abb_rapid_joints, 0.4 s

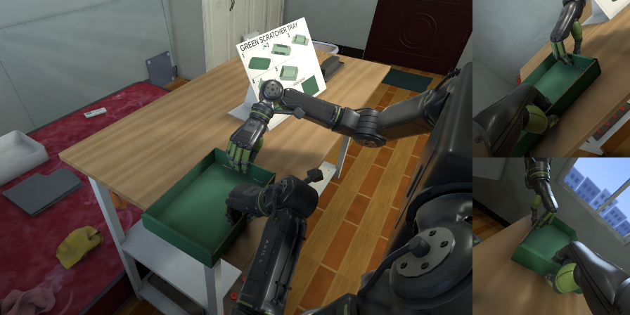R joints 36 28 -26 83 86 -86 -65, 476 -132 809, -2 24 -97, 1 97 24, 3, tips 15 41 122, 19 59 124, 4 59 125, -12 62 121, -28 64 110. L joints 30 23 -64 127 0 -92 57, 385 16 805, 15 -4 -99, -96 22 -15, 0, tips 16 -39 124, 21 -52 126, 4 -49 125, -12 -46 121, -28 -49 109. Torso joints 371. Base. Camera 131 437 1384, 43 -65 -63, -83 -56 0
T_ROB_R: MoveAbsJ [35.8,28.3,-25.7,82.9,86.0,-86.1,-64.6], vmax, fine, tool0;
T_ROB_R: g_MoveTo 3.1;
T_ROB_R: Set_thumb [14.5,41.0,121.7];
T_ROB_R: Set_index [18.8,58.7,124.1];
T_ROB_R: Set_middle [4.1,59.4,125.2];
T_ROB_R: Set_ring [-12.1,61.5,121.0];
T_ROB_R: Set_little [-28.1,64.1,109.7];
T_ROB_L: MoveAbsJ [29.6,23.1,-63.7,127.5,-0.3,-91.7,56.6], vmax, fine, tool0;
T_ROB_L: g_MoveTo 0.0;
T_ROB_L: Set_thumb [15.7,-39.4,123.7];
T_ROB_L: Set_index [21.4,-52.3,126.2];
T_ROB_L: Set_middle [4.1,-49.2,124.6];
T_ROB_L: Set_ring [-12.4,-45.6,121.2];
T_ROB_L: Set_little [-28.1,-49.3,109.4];
Set_torso [371.4];
Set_base [0.0,0.0,0.0];

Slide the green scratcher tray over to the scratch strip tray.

T_ROB_R: MoveAbsJ [40.7,27.7,-33.1,86.8,75.7,-88.6,-54.5], vmax, fine, tool0;
T_ROB_R: g_MoveTo 0.0;
T_ROB_R: Set_thumb [19.5,69.8,107.4];
T_ROB_R: Set_index [19.6,41.9,116.7];
T_ROB_R: Set_middle [4.6,47.7,119.3];
T_ROB_R: Set_ring [-12.0,57.0,119.3];
T_ROB_R: Set_little [-27.6,58.0,108.3];
T_ROB_L: MoveAbsJ [29.4,23.2,-63.9,126.8,0.0,-91.2,56.5], vmax, fine, tool0;
T_ROB_L: Set_thumb [14.1,-74.0,105.5];
T_ROB_L: Set_index [17.1,-22.6,110.2];
T_ROB_L: Set_middle [4.6,-45.1,122.6];
T_ROB_L: Set_ring [-11.8,-43.7,119.9];
T_ROB_L: Set_little [-28.0,-49.2,109.4];
